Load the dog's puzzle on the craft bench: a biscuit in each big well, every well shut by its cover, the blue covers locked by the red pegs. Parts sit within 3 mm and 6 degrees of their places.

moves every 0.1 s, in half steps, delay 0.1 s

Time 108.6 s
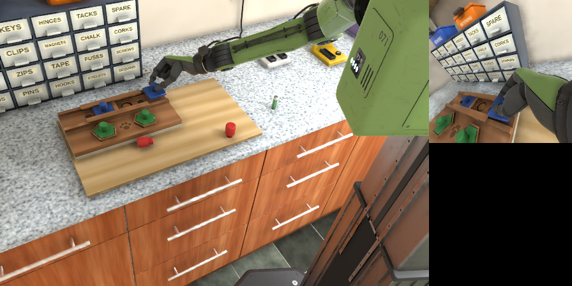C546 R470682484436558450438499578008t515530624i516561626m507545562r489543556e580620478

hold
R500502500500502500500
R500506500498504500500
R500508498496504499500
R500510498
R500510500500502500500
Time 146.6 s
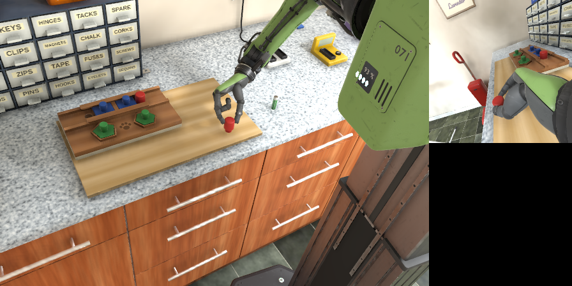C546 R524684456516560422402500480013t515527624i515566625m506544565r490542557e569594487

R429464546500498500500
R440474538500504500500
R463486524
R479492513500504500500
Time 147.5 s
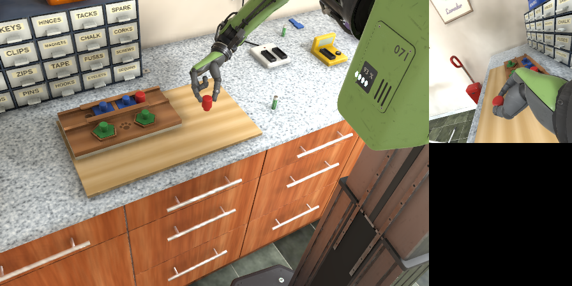C546 R509677466516560422402500479014t515527624i515566625m506545563r490543555e560592488

B500500511
B500500527
R498500498 B500500546
R497500495 B500500559
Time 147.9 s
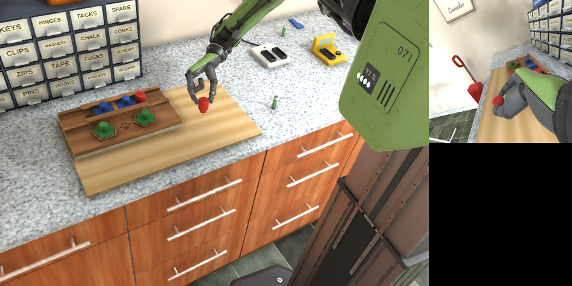C546 R503677460521560423404500473014t515527624i515566625m506545563r490543555e553592485

B500500565
R498498498 B500500563
B500500554
B500500539
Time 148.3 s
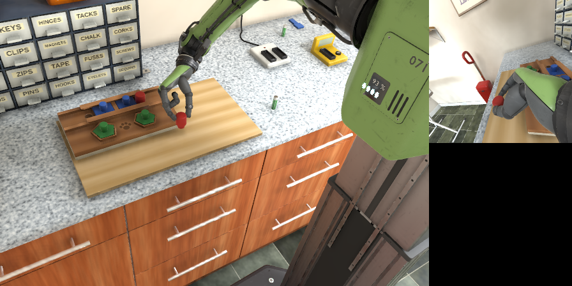C546 R490677444534560428409500458014t515527624i515566625m506545563r490543555e538592478

B500500519
hold
R504500503
hold
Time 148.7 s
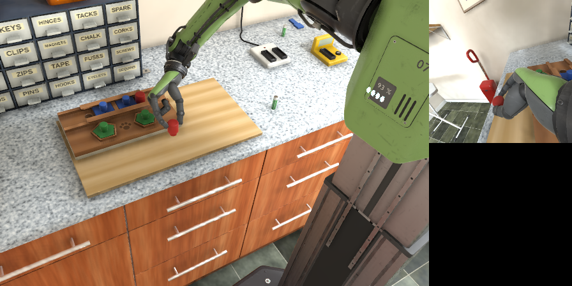C546 R487677438538560430412500453014t515527624i515565625m506545563r490543555e530592473

hold
hold
hold
R500506500e500506500
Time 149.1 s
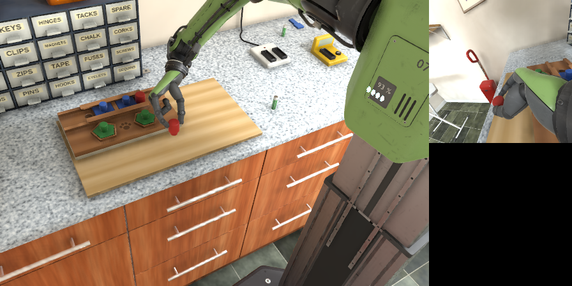C546 R487677438537560429412500453014t515527624i515565625m506545563r490543555e530592473

R500516500t500510497e500516500
R500522500e500524500
R500518500e500518500
hold
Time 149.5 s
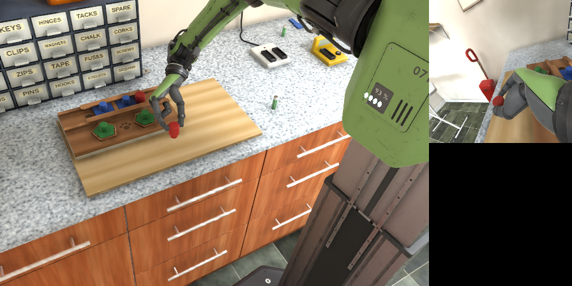C546 R487680439537560429412500453014t515527624i515565625m506545563r490543555e530595473

hold
hold
R489492502
R472484507
